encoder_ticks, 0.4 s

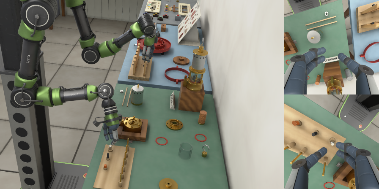R joints -11 -20 119 -37 -82 -113, 365 -231 924, 0 0 -100, -56 83 0, 21, tips 0 -20 145, 12 19 146, -12 19 146. L joints 1 9 122 -39 -109 -131, 484 292 1107, 0 0 -100, 34 94 0, 29, tips 0 24 146, 12 -22 147, -12 -22 147. Torso joints 759. Base. Camera 532 -1344 1901, -3 84 -54, 99 9 8
1921,1815,3398,1632,1116,761,21,0,-20,145,12,19,146,-12,19,146,2056,2147,3438,1599,807,554,29,0,24,146,12,-22,147,-12,-22,147,759,0,0,2048

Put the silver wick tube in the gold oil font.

1920,1814,3376,1628,1132,779,21,0,-20,145,12,18,146,-12,18,146,2056,2147,3438,1599,807,554,29,0,23,145,12,-23,146,-12,-23,146,759,0,0,2048
